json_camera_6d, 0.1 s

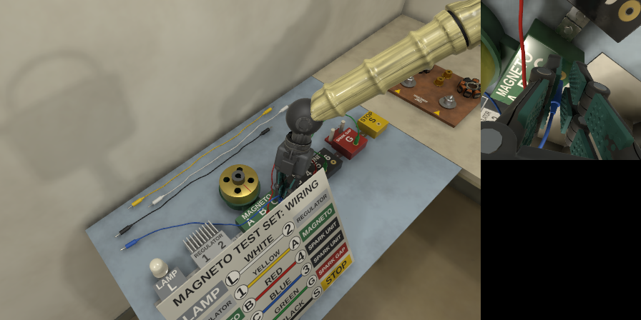R 119 90 882, -13 82 55, 87 36 -34, 11. Camera 1626, -7 -59 -81
{"arm": {"position": [0.119, 0.090, 0.882], "rotation": [0.477, -0.437, 0.762, 0.869, 0.361, -0.337], "gripper": 0.011}}

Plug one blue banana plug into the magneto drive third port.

{"arm": {"position": [0.120, 0.096, 0.890], "rotation": [0.478, -0.439, 0.761, 0.870, 0.360, -0.338], "gripper": 0.000}}
